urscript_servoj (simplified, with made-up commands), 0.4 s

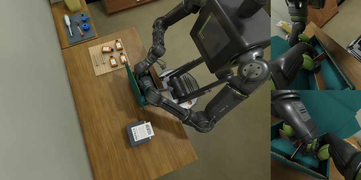R joints 27 23 -54 120 6 -79 60, 435 -16 825, 11 22 -97, 99 10 14, 16, tips 16 31 124, 24 61 125, 7 62 125, -10 42 58, -22 41 53. L joints 35 27 -42 101 76 -78 -46, 408 40 820, -2 -10 -99, 4 99 -11, 14, tips 14 -32 124, 22 -61 126, 6 -61 125, -10 -42 59, -22 -41 53. Torso joints 398. Base. Camera 561 299 1631, -8 -30 -95, -95 30 -1
right: servoj([0.4704, 0.4058, -0.9353, 2.0898, 0.1086, -1.3875, 1.0398])
right: rq_move(213)
right: set_thumb([0.016, 0.031, 0.124])
right: set_index([0.024, 0.061, 0.125])
right: set_middle([0.007, 0.062, 0.125])
right: set_ring([-0.010, 0.042, 0.058])
right: set_little([-0.022, 0.041, 0.053])
left: servoj([0.6102, 0.4782, -0.7358, 1.7554, 1.3196, -1.3576, -0.7999])
left: rq_move(217)
left: set_thumb([0.014, -0.032, 0.124])
left: set_index([0.022, -0.061, 0.126])
left: set_middle([0.006, -0.061, 0.125])
left: set_ring([-0.010, -0.042, 0.059])
left: set_little([-0.022, -0.041, 0.053])
set_torso([0.398])
set_base([0.000, 0.000, 0.0000])

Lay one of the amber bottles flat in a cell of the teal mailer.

right: servoj([0.4825, 0.4005, -0.9286, 2.1039, 0.1201, -1.4139, 1.0351])
right: rq_move(209)
right: set_thumb([0.015, 0.031, 0.124])
right: set_index([0.024, 0.063, 0.125])
right: set_middle([0.007, 0.063, 0.125])
right: set_ring([-0.010, 0.041, 0.064])
right: set_little([-0.022, 0.040, 0.058])
left: servoj([0.6411, 0.4879, -0.7199, 1.7864, 1.3483, -1.3972, -0.7552])
left: rq_move(211)
left: set_thumb([0.015, -0.031, 0.124])
left: set_index([0.023, -0.064, 0.126])
left: set_middle([0.006, -0.063, 0.125])
left: set_ring([-0.010, -0.041, 0.064])
left: set_little([-0.021, -0.040, 0.058])
set_base([0.000, 0.000, -0.0001])
